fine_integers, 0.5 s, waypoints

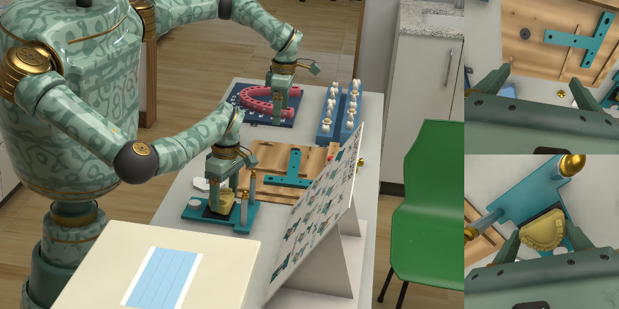R 426 20 48, 2 0 -100, -12 -99 0, 77. L 438 366 151, 0 0 -100, 18 -98 0, 106. Base. Camera 1062 -1510 974, -34 83 -44, 92 40 4
42629,1957,4758,31340,-1820,311,7685,43832,36558,15098,31255,2773,-28,10649,0,0,0

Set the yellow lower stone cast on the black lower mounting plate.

42658,1948,4215,31341,-1824,299,6686,43831,36555,15108,31257,2771,-28,10649,3,-8,-1
